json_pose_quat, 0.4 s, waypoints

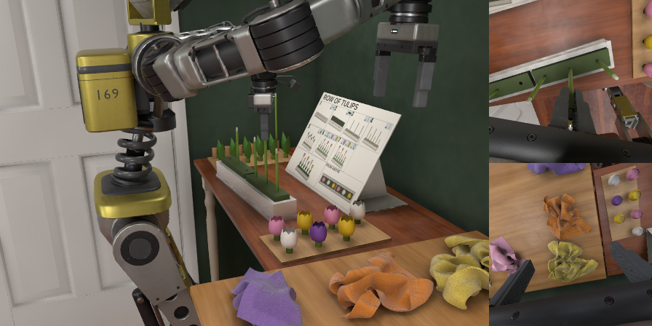R 418 -400 393, -8 0 -100, 0 100 0, 110. L 336 88 214, -1 0 -100, -41 -91 0, 7. Base. Camera -81 -1122 546, 27 91 -31, 96 -29 -4
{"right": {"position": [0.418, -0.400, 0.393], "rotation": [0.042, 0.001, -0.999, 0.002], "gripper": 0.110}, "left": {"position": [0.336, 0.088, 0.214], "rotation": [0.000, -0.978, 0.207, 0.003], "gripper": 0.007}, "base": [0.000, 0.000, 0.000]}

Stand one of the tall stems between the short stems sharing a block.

{"left": {"position": [0.336, 0.088, 0.209], "rotation": [0.000, -0.978, 0.207, 0.002], "gripper": 0.018}}
